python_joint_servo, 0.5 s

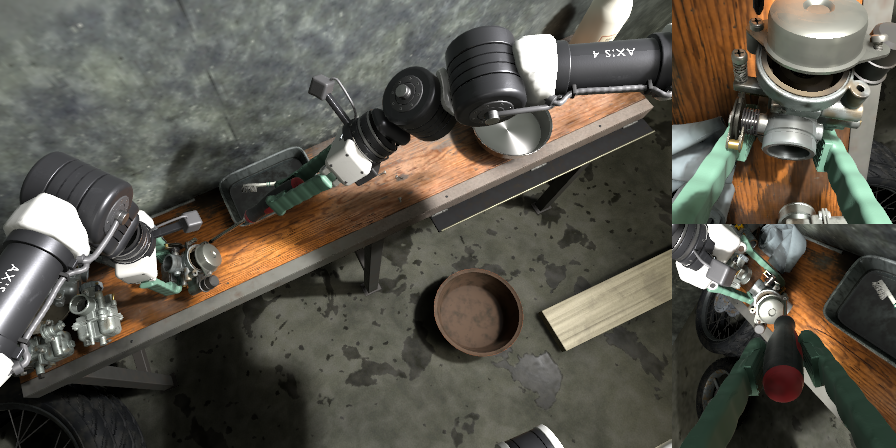R joints 144 23 -101 93 -28 11 -53, 736 80 175, 15 78 -60, 69 -52 -50, 26. L joints 150 27 -119 74 -71 15 -146, 761 315 30, 1 3 -100, -98 22 0, 42. Torso joints 41. Camera 421 102 805, 35 -11 -93, -42 -91 -5
right.servo_j([2.519, 0.406, -1.771, 1.615, -0.483, 0.196, -0.918])
right.gripper.move(0.026)
left.servo_j([2.614, 0.475, -2.075, 1.299, -1.247, 0.263, -2.544])
left.gripper.move(0.042)
torso.move(0.041)

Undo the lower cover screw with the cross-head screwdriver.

right.servo_j([2.391, 0.406, -1.548, 1.585, -0.680, 0.152, 0.031])
right.gripper.move(0.000)
left.servo_j([2.610, 0.470, -2.076, 1.298, -1.245, 0.259, -2.540])
left.gripper.move(0.033)
torso.move(0.040)
